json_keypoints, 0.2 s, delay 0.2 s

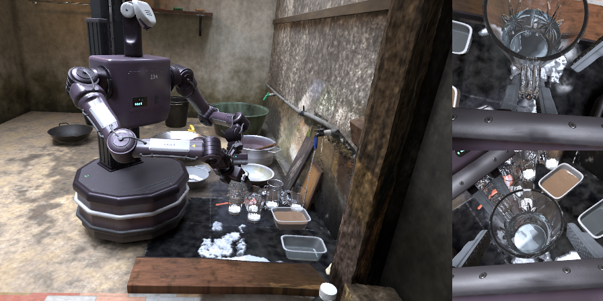R 480 188 326, -13 69 -71, 98 18 -1, 110. L 431 240 288, 38 -31 -87, -64 -76 0, 20. Camera 1195 -700 895, -62 70 -36, 74 68 6
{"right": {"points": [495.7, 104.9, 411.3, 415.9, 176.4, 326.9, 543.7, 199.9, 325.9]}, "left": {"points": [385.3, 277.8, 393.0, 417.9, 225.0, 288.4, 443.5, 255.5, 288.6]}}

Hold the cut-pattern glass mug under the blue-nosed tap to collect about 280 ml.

{"right": {"points": [492.5, 119.4, 396.9, 413.1, 191.2, 312.2, 541.0, 214.4, 311.7]}, "left": {"points": [384.9, 278.3, 394.4, 424.6, 232.0, 290.6, 437.5, 247.3, 290.7]}}
